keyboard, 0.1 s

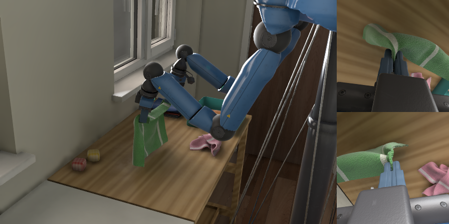R 30 643 1677, -26 96 -6, 59 21 78, 3. L -71 640 1455, -16 95 28, 13 -26 96, 7. Base. Camera 875, 2 39 92, 100 -4 0

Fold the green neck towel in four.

R> s1 x3 L> s1 x3
